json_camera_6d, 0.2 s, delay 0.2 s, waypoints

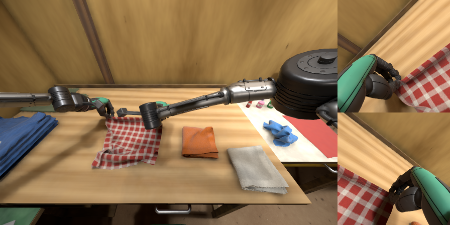R -47 28 535, 3 55 83, 11 -83 54, 0, tips 15 48 120, 19 58 125, 3 55 124, -12 52 122, -27 54 109. L -296 17 559, 1 68 74, -15 73 -67, 0, tips 18 -45 122, 26 -57 126, 4 -53 124, -13 -49 121, -27 -51 109. Base. Head 0 32. Camera 1260, 0 -75 -66
{"right": {"position": [-0.047, 0.028, 0.535], "rotation": [-0.993, -0.075, 0.088, 0.111, -0.832, 0.544], "gripper": 0.000, "thumb": [0.015, 0.048, 0.120], "index": [0.019, 0.058, 0.125], "middle": [0.003, 0.055, 0.124], "ring": [-0.012, 0.052, 0.122], "little": [-0.027, 0.054, 0.109]}, "left": {"position": [-0.296, 0.017, 0.559], "rotation": [0.988, 0.104, -0.115, -0.154, 0.730, -0.666], "gripper": 0.000, "thumb": [0.018, -0.045, 0.122], "index": [0.026, -0.057, 0.126], "middle": [0.004, -0.053, 0.124], "ring": [-0.013, -0.049, 0.121], "little": [-0.027, -0.051, 0.109]}, "base": [0.000, 0.000, 0.000], "head": [0.001, 0.551]}

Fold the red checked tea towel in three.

{"right": {"position": [-0.050, 0.013, 0.502], "rotation": [-0.998, -0.041, 0.046, 0.059, -0.843, 0.535], "gripper": 0.000, "thumb": [0.019, 0.069, 0.109], "index": [0.020, 0.040, 0.118], "middle": [0.004, 0.049, 0.121], "ring": [-0.012, 0.053, 0.122], "little": [-0.027, 0.055, 0.109]}, "left": {"position": [-0.299, 0.004, 0.520], "rotation": [0.986, 0.111, -0.123, -0.164, 0.762, -0.626], "gripper": 0.000, "thumb": [0.020, -0.070, 0.108], "index": [0.020, -0.036, 0.116], "middle": [0.005, -0.045, 0.121], "ring": [-0.013, -0.048, 0.121], "little": [-0.027, -0.050, 0.109]}, "base": [0.000, -0.001, 0.000], "head": [0.000, 0.553]}
